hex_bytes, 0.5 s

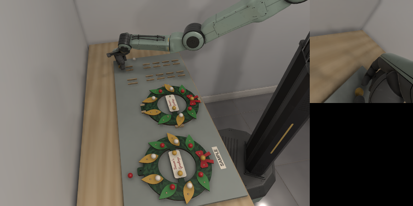R -237 754 1048, -1 100 2, -43 -2 90, 14, tips 22 33 129, 23 79 131, 8 52 89, -13 49 80. Base. Camera 1636, -2 72 69, 100 3 0

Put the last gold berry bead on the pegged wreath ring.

7F97FE88D800800800E1C800800800800800800800800800800800800800800800
